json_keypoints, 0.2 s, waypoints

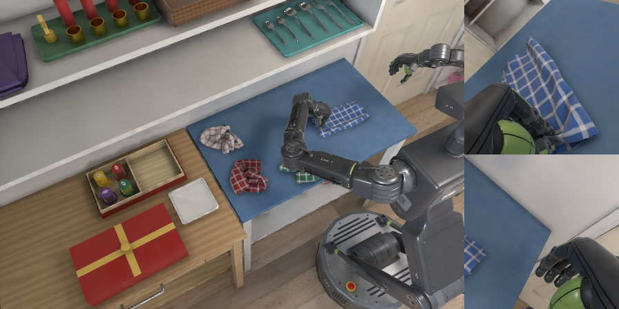R 468 -244 1004, 1 1 -100, 100 10 1, 40, tips 15 19 124, 21 74 125, 4 75 126, -12 75 122, -28 77 109. L 513 77 820, 0 -2 -100, 7 100 -2, 0, tips 15 -37 125, 22 -50 125, 4 -49 125, -12 -47 122, -28 -49 109. Base. Camera -269 856 2206, 50 -21 -84, -45 -89 -4
{"right": {"points": [466.9, -244.9, 1124.1, 437.5, -247.1, 1003.9, 497.6, -241.3, 1004.3], "thumb": [15.1, 19.2, 124.1], "index": [20.7, 74.4, 125.1], "middle": [3.7, 74.8, 125.6], "ring": [-12.4, 75.0, 121.5], "little": [-27.8, 76.8, 108.9]}, "left": {"points": [513.4, 79.4, 939.6, 513.8, 86.8, 819.4, 512.3, 66.9, 819.9], "thumb": [15.5, -36.9, 124.9], "index": [22.2, -49.6, 125.5], "middle": [4.2, -49.5, 125.4], "ring": [-12.4, -47.2, 122.1], "little": [-27.8, -48.5, 109.2]}, "base": [0.0, 0.0, 0.000]}

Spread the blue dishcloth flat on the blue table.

{"right": {"points": [466.8, -245.1, 1124.1, 437.4, -247.3, 1003.9, 497.5, -241.4, 1004.3], "thumb": [15.0, 19.3, 124.2], "middle": [3.7, 74.9, 125.6], "ring": [-12.9, 75.3, 121.2], "little": [-27.8, 76.9, 108.9]}, "left": {"points": [513.6, 78.3, 951.1, 514.0, 85.6, 830.9, 512.6, 65.7, 831.3], "thumb": [16.5, -54.4, 118.9], "index": [19.6, -40.2, 121.3], "middle": [4.0, -45.7, 123.8], "ring": [-12.4, -47.1, 122.1], "little": [-27.7, -48.5, 109.2]}, "base": [0.1, -0.2, 0.000]}
